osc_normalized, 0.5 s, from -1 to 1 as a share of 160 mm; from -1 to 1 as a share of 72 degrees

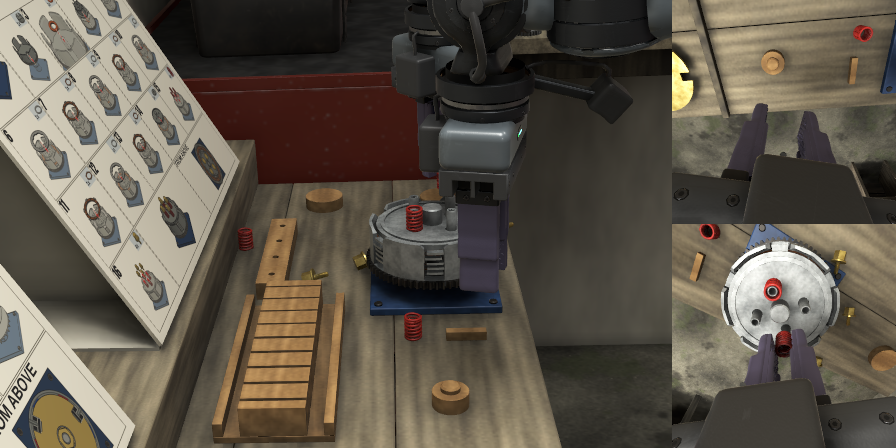R 327 -13 122, -1 0 -100, 64 -76 0, 16. L 309 200 119, 0 0 -100, -26 -97 1, 30. Base. Camera 374 922 468, 6 -92 -40, -100 -4 -5

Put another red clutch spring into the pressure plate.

[-0.034, -0.032, -0.099, 0.001, -0.006, 0.001, 0.72, 0.000, 0.000, 0.000, 0.000, 0.000, 0.000, 0.36, 0.000, 0.000, 0.000]
